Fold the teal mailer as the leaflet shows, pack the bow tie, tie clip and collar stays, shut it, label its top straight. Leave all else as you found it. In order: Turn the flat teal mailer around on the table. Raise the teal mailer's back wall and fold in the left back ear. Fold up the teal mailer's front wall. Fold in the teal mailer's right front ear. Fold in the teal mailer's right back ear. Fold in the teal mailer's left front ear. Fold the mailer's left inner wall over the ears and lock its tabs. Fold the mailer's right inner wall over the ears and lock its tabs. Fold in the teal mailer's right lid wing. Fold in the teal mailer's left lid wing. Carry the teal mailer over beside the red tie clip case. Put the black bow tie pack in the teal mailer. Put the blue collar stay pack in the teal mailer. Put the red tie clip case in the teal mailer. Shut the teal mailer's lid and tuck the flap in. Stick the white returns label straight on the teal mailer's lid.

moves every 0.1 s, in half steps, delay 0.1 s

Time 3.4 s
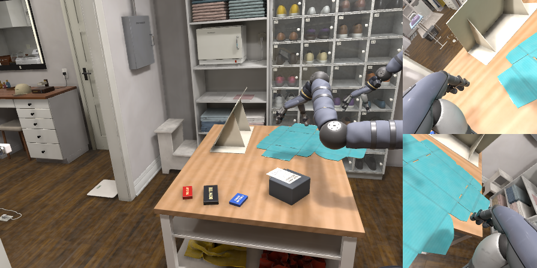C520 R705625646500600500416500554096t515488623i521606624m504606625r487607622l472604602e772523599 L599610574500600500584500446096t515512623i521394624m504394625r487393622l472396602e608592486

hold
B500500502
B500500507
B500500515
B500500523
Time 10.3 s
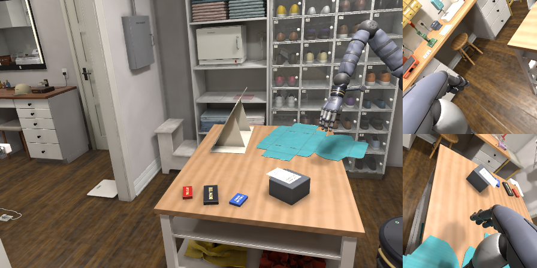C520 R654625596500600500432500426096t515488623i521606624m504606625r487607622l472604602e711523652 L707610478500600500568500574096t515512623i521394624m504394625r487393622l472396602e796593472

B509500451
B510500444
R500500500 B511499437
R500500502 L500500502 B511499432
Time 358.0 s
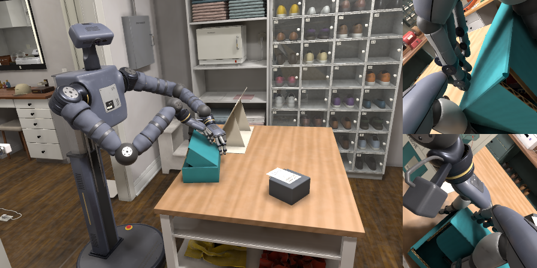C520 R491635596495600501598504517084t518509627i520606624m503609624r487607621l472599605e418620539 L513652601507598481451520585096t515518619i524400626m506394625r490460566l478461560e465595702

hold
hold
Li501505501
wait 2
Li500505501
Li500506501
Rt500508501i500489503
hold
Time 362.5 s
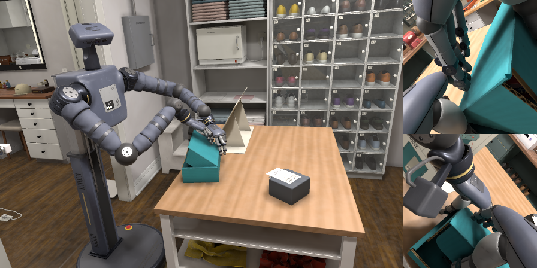C520 R491635596495600501598504517084t518508627i520606624m503609624r487607621l472599605e418620539 L513652601507598481451520585096t515518620i523402626m506394625r490460566l478461560e465595702

R499508492498500500500t497485497i501494502m501485501r501486501 Li501506501
R499508492498500496500t497488497m501486501r501487500l500495502
R499506492499500492500t497503501i500493502m501500501r500498500l499504498
R497502492499500490500t497509502i500493502
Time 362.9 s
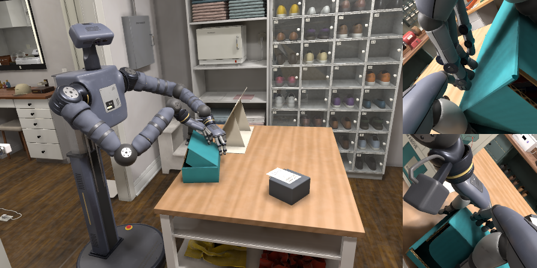C520 R491635595498600501599501517096t518492624i521604624m504601625r487595622l473591608e417621538 L513652601507598481451520585096t515518620i524403626m506394625r490460566l478461560e465595702

R496498496497500488500t497511502i499493501m500502500r500502500l499505498
R496498498497500488500i499496501m500498500 Li500505501
R496500498499500488500t497507501
R496502498499500486500
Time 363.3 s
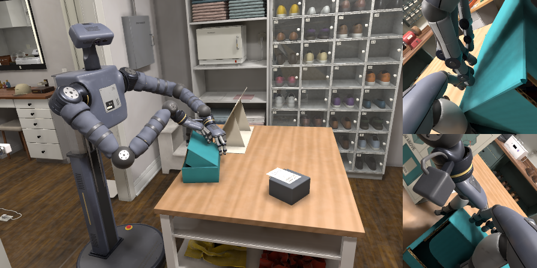C520 R490635595507600499598493517088t518498626i521599626m504602625r487596622l473594608e415623536 L513652601507598481451520585096t515518620i524403626m506394625r490460566l478461560e465595702

R496502498499500486500t497503500i500496500
R496502500499500486500t497503500i500496500m500499500
R496504500499500488500t497503500 Lt499497500i500505501
R496506500499498492500t497504500i500498500m500498500r500498500l500501500
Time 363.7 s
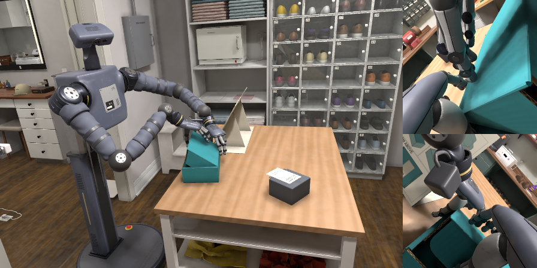C520 R490635594517598499597483517083t518499626i520595626m504600625r487596622l473594607e411625534 L513652601507598481451520585096t515518620i523403626m506394625r490460566l478461560e465595702

Rt498505500
Rt498503500
Rt498503500m500499500r500498500 L500500500500500500500
Ri501498500m500498500l500499500 Lt500497502i500506502
R500500500t498504500
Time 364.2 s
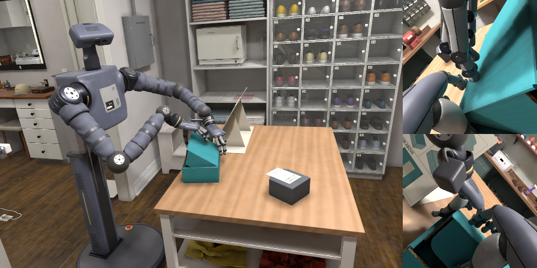C520 R489636595521598498596480517081t518500625i520594626m504598625r488594622l473595607e410626533 L513652601507598481451520585096t514518618i523403626m506394625r490460566l478461560e464595702

hold
Rt498505500i500497500m500499500r500499500l500499501
Rm500499500 L500502500i500506501
R498502500500500498500t498505500r500498500
R496504500498500494500t498505500i500496500m500498500 Lt501497501i500505501
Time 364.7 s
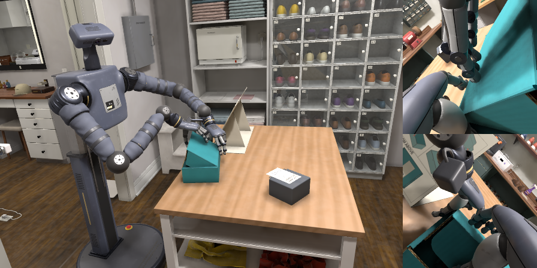C520 R489636595521598498596480517079t518501625i521594626m504596625r488592622l473593608e410626533 L513652601507598481451520585096t514518619i523402626m506394625r490460566l478461560e464595702

R494508500499500492500t498505500r500498500l500499500 Li500505501
R494510500499498490500t498505500i500495500m500498500r500498500l500498501
R494510502499498490500t499506500i500495501m500498500r500498500 Li500505501
R494510502499500492500i500494501r500498500
